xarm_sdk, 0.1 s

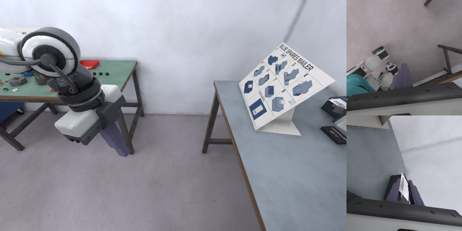R 680 -764 889, 85 -47 -25, 4 -41 91, 28. L 379 133 962, 0 -17 -99, 94 -34 6, 0. Base. Head 0 42. Camera 154 0 1292, 74 0 -67, 0 -100 0
right.set_servo_cartesian([680.2, -763.5, 889.1, 105.3, -18.9, 55.8])
right.set_gripper_position(187)
left.set_servo_cartesian([379.1, 133.1, 961.6, 176.5, 9.1, 69.6])
left.set_gripper_position(0)
base.move(0.0, 0.0, 0.0)
head.move(-0.1, 42.0)

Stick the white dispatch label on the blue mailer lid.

right.set_servo_cartesian([680.2, -762.6, 889.1, 105.3, -18.8, 55.9])
right.set_gripper_position(1)
left.set_servo_cartesian([379.0, 133.1, 961.6, 176.5, 9.1, 69.6])
base.move(-0.1, 0.0, 0.0)
